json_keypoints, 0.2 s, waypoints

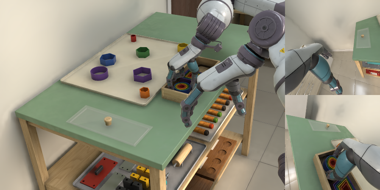R 616 -16 45, -1 1 -100, 93 36 0, 40, tips 22 16 153, 22 97 155, 9 55 79. L 468 442 256, 0 0 -100, -94 -35 0, 119, tips 22 14 152, 30 -130 154, 6 -130 154. Base. Camera 435 1254 843, 22 -81 -54, -97 -22 -6
{"right": {"points": [617.3, -17.0, 165.0, 588.4, -26.3, 45.1, 644.1, -5.1, 44.9], "thumb": [21.5, 16.5, 153.0], "index": [21.6, 97.3, 154.5], "middle": [8.9, 55.5, 78.7]}, "left": {"points": [468.2, 442.6, 376.5, 403.2, 418.1, 256.5, 533.5, 466.6, 256.5], "thumb": [21.5, 13.7, 151.9], "index": [29.9, -129.7, 153.6], "middle": [5.8, -130.2, 154.5]}, "base": [0.0, 0.0, 0.000]}

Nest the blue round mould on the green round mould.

{"right": {"points": [617.3, -16.9, 166.0, 595.1, -23.8, 46.1, 637.4, -7.7, 45.9], "thumb": [21.5, 18.5, 153.0], "index": [21.6, 95.3, 154.5], "middle": [8.9, 54.6, 79.2]}, "left": {"points": [468.3, 442.5, 376.5, 403.3, 418.1, 256.5, 533.6, 466.6, 256.6]}, "base": [0.0, -0.1, 0.000]}
